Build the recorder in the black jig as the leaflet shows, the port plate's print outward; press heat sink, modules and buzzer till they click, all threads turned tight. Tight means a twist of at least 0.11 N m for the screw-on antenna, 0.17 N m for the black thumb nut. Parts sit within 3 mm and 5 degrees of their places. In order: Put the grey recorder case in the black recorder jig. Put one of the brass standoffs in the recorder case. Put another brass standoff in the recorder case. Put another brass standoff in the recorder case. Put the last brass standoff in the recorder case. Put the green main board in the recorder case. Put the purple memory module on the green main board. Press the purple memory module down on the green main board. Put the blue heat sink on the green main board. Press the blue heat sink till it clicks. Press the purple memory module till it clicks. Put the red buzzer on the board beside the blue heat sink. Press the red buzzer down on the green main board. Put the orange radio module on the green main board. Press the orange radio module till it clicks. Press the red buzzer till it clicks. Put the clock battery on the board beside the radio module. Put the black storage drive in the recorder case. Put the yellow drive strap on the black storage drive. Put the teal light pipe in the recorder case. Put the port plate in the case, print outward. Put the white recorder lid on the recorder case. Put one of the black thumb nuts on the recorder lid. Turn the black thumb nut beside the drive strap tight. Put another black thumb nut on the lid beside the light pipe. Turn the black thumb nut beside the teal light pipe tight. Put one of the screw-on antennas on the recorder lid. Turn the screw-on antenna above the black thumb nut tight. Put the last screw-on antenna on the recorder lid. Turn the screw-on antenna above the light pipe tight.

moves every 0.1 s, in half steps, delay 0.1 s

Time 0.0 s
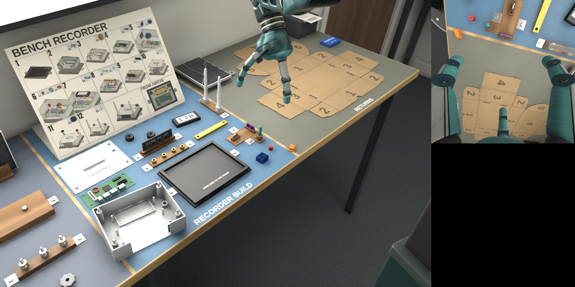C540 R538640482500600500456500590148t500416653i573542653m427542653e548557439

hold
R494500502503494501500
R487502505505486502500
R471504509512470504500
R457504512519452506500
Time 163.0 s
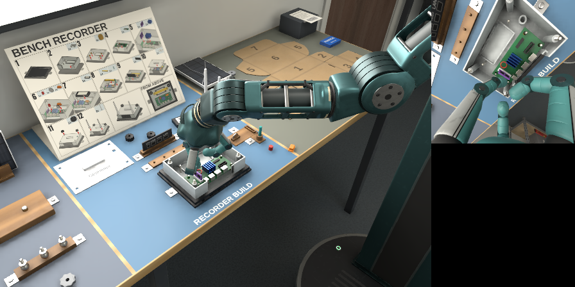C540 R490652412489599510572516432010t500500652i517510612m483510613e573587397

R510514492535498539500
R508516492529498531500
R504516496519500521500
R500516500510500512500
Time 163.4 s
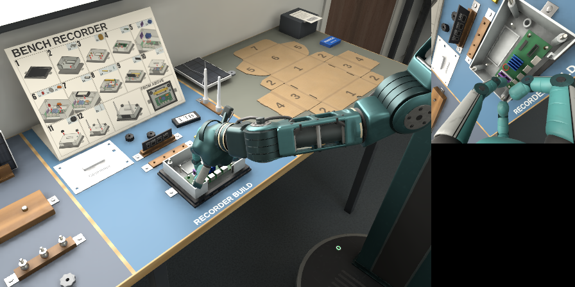C540 R491654411466589531565546440010t500500652i517510612m483510613e585595393

R500516502
R502514502
R504516502t500500501
R504520504
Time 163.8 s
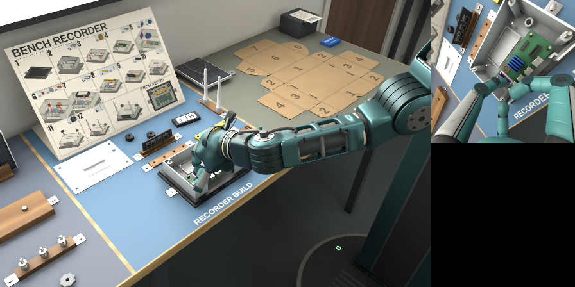C540 R491656411462586534563551442010t500500652i517510612m483510613e586595392

R502522504
R502524504
R502526504t500499501
hold
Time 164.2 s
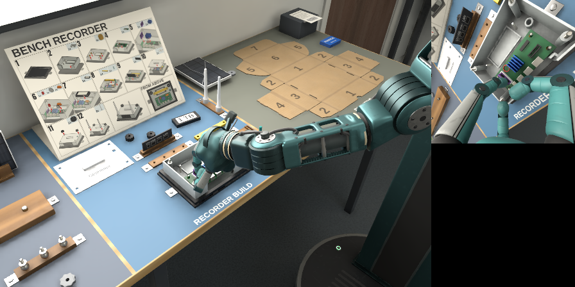C540 R491656411461586534563552442010t500501652i517510612m483510613e585595392

R504526504t500498502
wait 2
Rt500498502
hold
R504528506
hold
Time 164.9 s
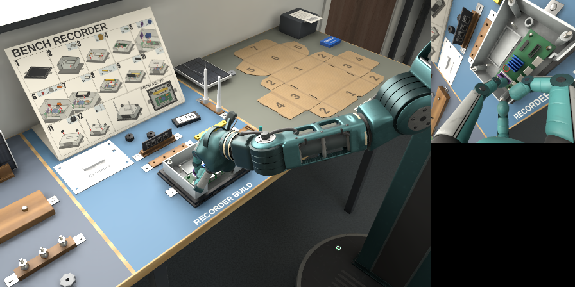C540 R491656411461585534563552442010t500501652i517510612m483510613e585595392

R502530506t500497502
R502532506
R502534508
Rt500497503
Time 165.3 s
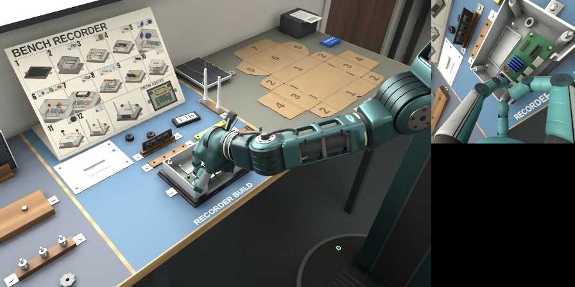C540 R491656411461585534563552442010t500501652i517510612m483510613e585594392

R504536508
hold
R504538508t500496503
Rt500495503
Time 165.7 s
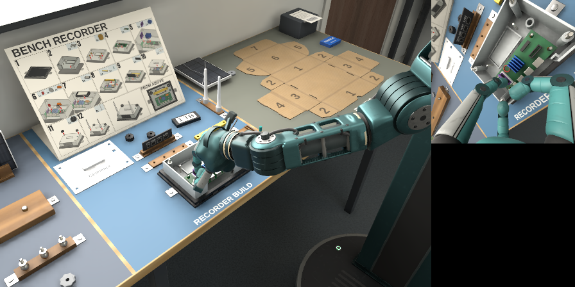C540 R491656411460585534563552442011t500501652i517510612m483510613e585594392

Rt500495504
hold
hold
R504532506t500495503
R502528506t500494503
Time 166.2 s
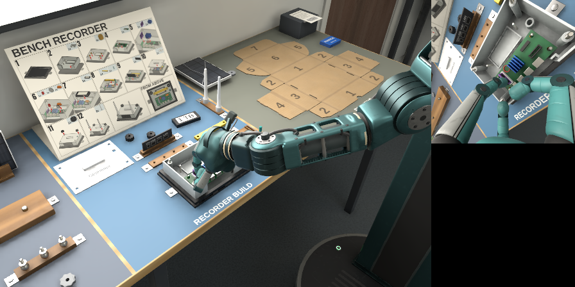C540 R491656411460585534563552442011t500501652i517510612m483510613e585594392

R500518504
R500506502496502494500
R498494502492502488500
R496482504485500483500
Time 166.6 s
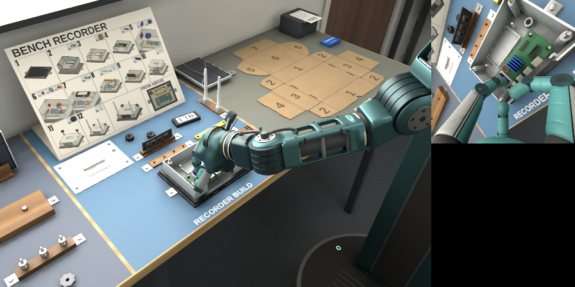C540 R491656411462586534563551441010t500499653i517510612m483510613e586595392

R492476506475500473500t500499500
R492478506469500465500t500503498
R490482508464500461500t500504498
R490488508467500463500
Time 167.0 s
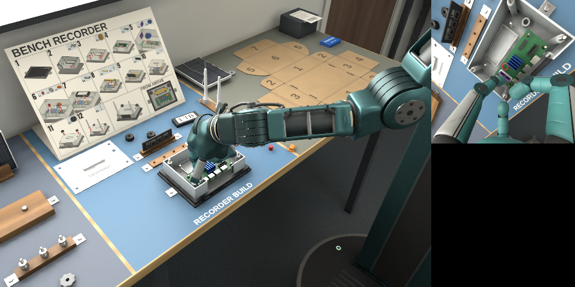C540 R490653412478596520570530435012t500497654i517510612m483510613e580592394

R492494506473500471500t500502499
R496496502481500481500
hold
hold
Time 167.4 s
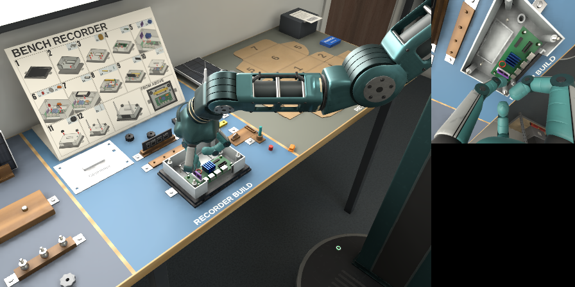C540 R489651413499600501573501432010t500500653i517510612m483510613e569584399

R502500500500500500500
hold
Rt500503497i491495503m509495503
Rt500489502
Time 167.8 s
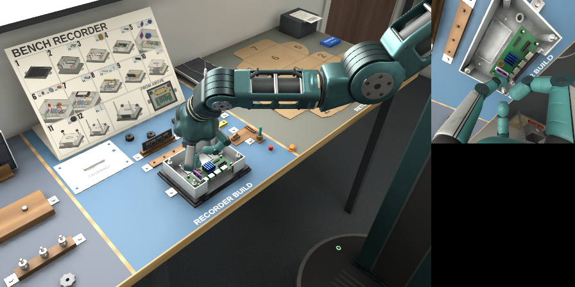C540 R490651412500600500573500432010t500500653i517510612m483510613e568583399

Rt500483503i491495503m509495503
Rt500483503i492495502m508495503
Rt500483502i494497504m506497504
Rt500483501i495497504m504497505
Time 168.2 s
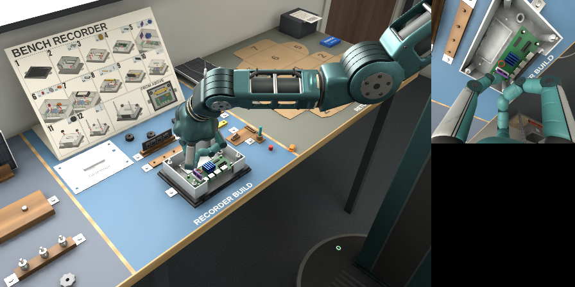C540 R490651413500600500573500432006t500486655i509505618m491505619e568583399

Rt500487500i496498505m503498505
Rt500494499i498499505m502499506
Rt500500498i499499506m501500506
Rt500503497i500500506m499500506
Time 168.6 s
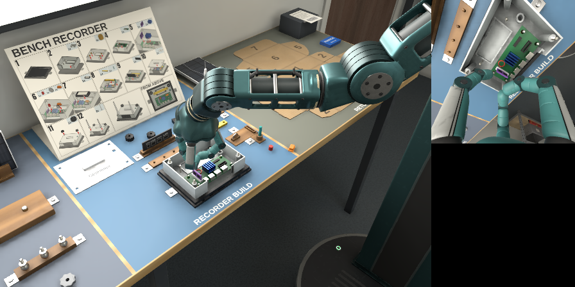C540 R490651413500600500573500432016t500469655i508504628m492504629e568583399

Rt500504497i501501507m498501507
Rt500505497i503502507m497502507
Rt500505496i504502507m497502507
Rt500484500i490494501m508495502
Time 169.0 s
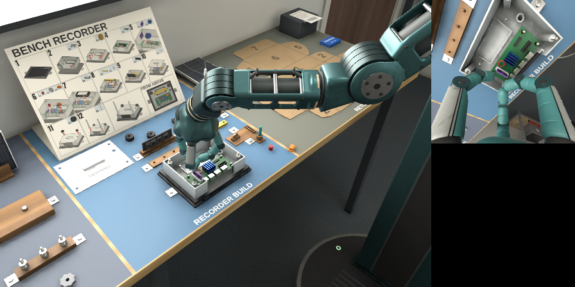C540 R490651412500600500573500432015t500474651i509505637m490506638e568583399

Rt500492498i498499505m501499505
Rt500518496i502501506m498501505
Rt500527495i507504507m494503507
Rt500530488i507504507m494503506
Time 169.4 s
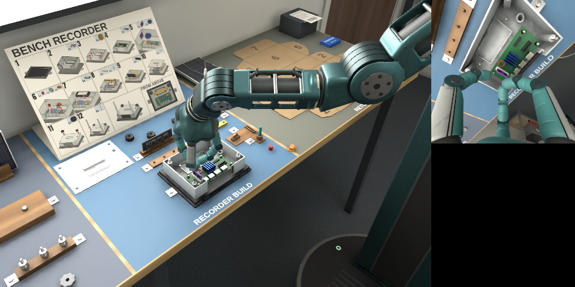C540 R490651413500600500573500432015t500472649i508505644m491505644e568583399

Rt500529478i506503506m494503506
Rt500526475i505503504
Rt500520478
Rt500516482i501501501
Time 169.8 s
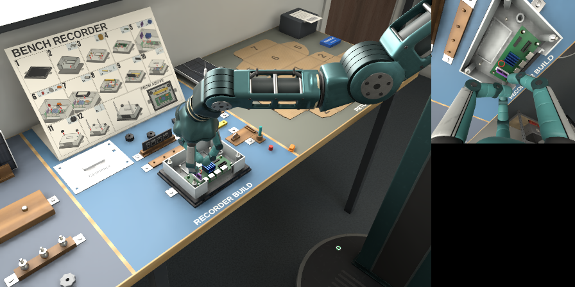C540 R490651412500600500573500432017t500513627i516509651m484509652e568583399

hold
Rt500505494
Rt500501497
Rt500500496
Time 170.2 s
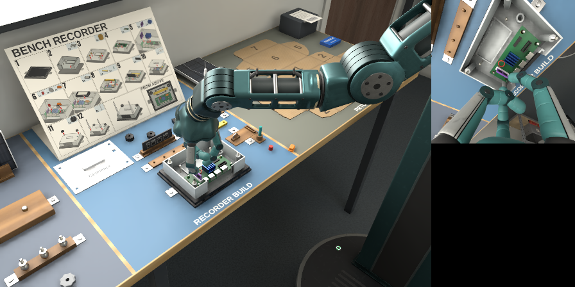C540 R490651412500600500573500432029t500528609i517510652m483510652e568583399

Rt500499496
R508498506500508500500t500499497
R521496513500518500500
R541494528500534500500
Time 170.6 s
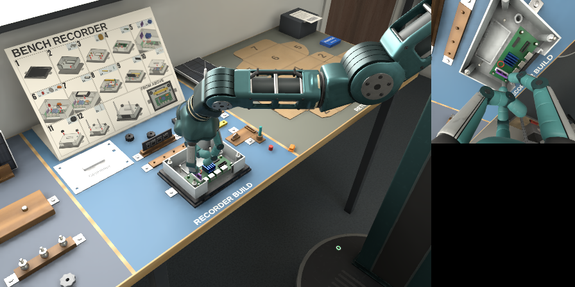C540 R491651413500600500571500430028t500528604i517510652m483510652e568584399

R558492540500548500500
R572490551500562500500
R582492557500570498500t500501501
R586494561500574498500
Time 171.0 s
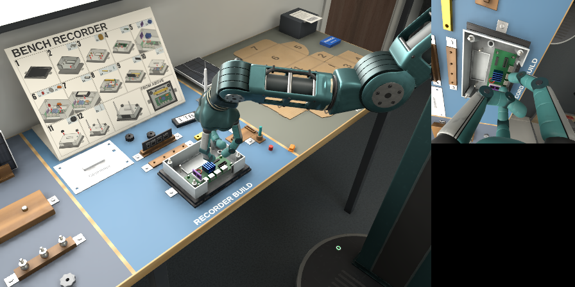C540 R503649422499600499541500409028t500528604i517510652m483510652e575589401

R586498563500576498500t500501502
R584506561500574498500
R582516559500570498500t500500502
R578528555502566498500t500500502
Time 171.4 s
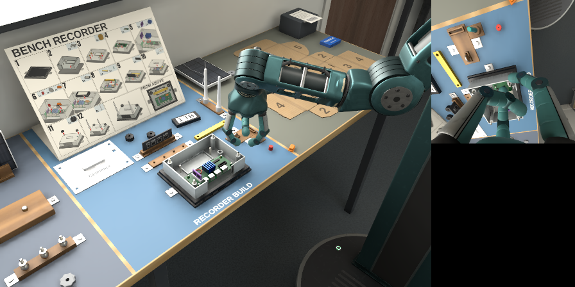C540 R520649434499600499490499400029t500529606i517510652m483510652e583594405

R574538551502564498500
R564542544500556498500
R553540536500546498500
R537532527500532498500
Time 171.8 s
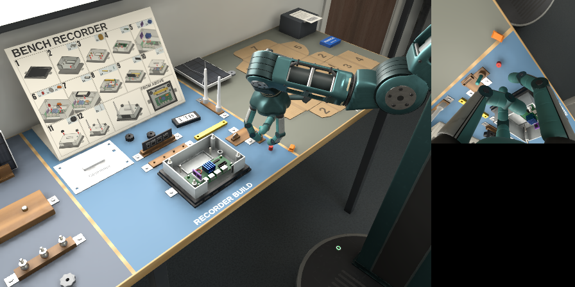C540 R535657444499600500450499414029t500529608i517510652m483510652e589596409

R525520517500520500500
R510508508500510500500
hold
R500500500
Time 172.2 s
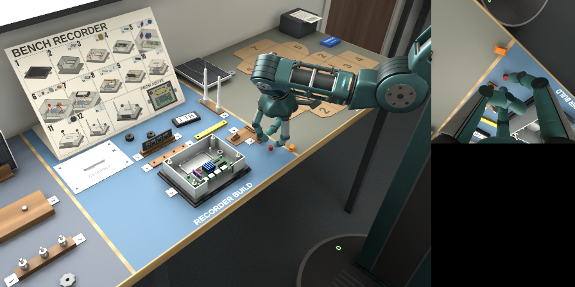C540 R539661447500600500439500421029t500529608i517510652m483510652e590596411

hold
Rt500500499
R500502500t500500499
R500506500t500500501
R500514500t500500501
R498518498
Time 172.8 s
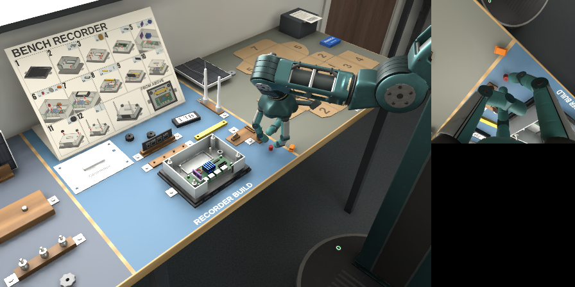C540 R539661447500600500439500421029t500529608i517510652m483510652e590596411

R500518498t500500499
R500516500
R500512500
R500508500
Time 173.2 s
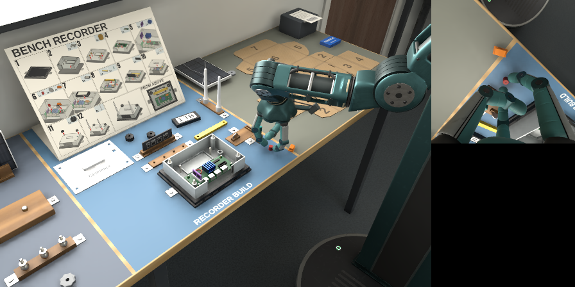C540 R539665447500600500439500421029t500529608i517510652m483510652e589596411

Rt500500501
hold
hold
Rt500500499i498499500m502499500
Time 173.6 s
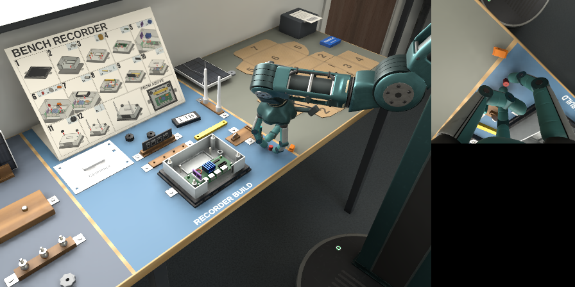C540 R539666447500600500439500421029t500529608i517510652m483510652e589596411

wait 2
Ri498499500m502499500
Rt500500501
Ri498499500m502499500
Ri498499500m502499500
Rt500500499i498499500m502499500
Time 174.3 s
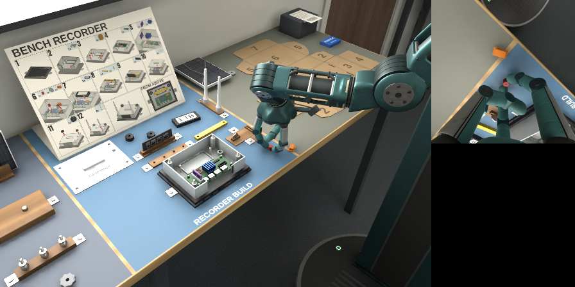C540 R539666447500600500439500421024t500529608i514508652m486508653e589596411

hold
Ri498499500m502499500
Rt500500501m503498499
Ri498499500
Ri497499499
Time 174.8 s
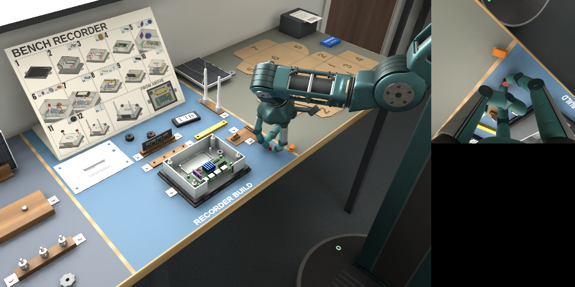C540 R539666447500600500439500421022t500529608i513508653m487507653e589596411

R500498500t500499500
R500496500i497498498
R500492500
R500490500
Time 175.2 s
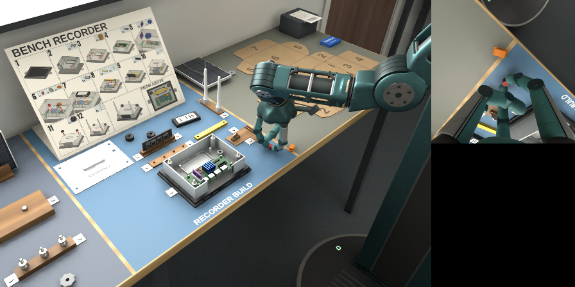C540 R539665447500600500439500421021t500528608i513507653m487507653e589596411

R500490500
R500492500
hold
hold
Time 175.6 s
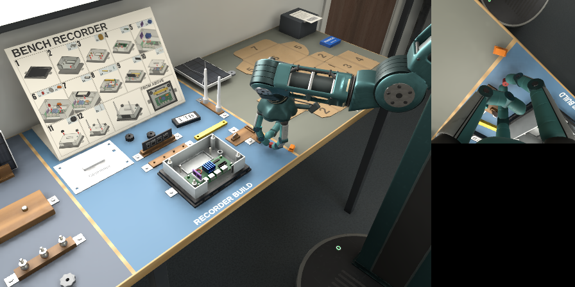C540 R539663447500600500439500421021t500528608i513507653m487507653e590596411

hold
R494492502
R486482509502500500500
R473466515
R461454520502500502500
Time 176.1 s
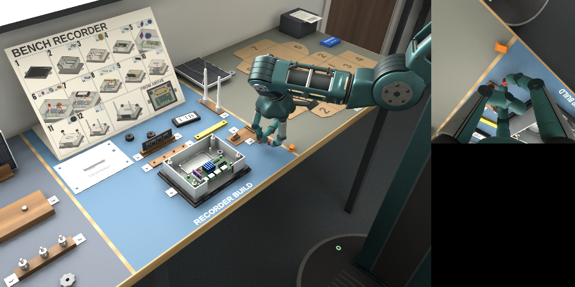C540 R537661448500600500439500421021t500528608i513507653m487507653e588595411

R455446524
R457448524
R467460517
R480474511500500502500
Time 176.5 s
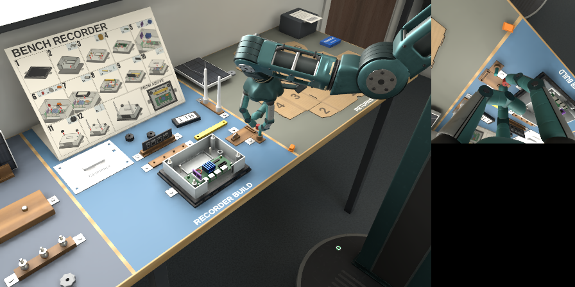C540 R528651453499600501439500421021t500528608i513507653m487507653e581591414

R492488504
R496494502
hold
hold
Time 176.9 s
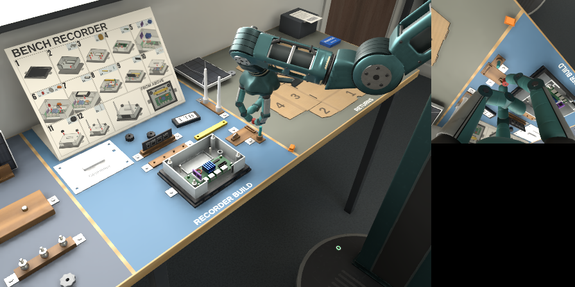C540 R527648454498600501439500421021t500528608i513507653m487507653e579589416

B501500500
B508500500
B520500500
B535500500
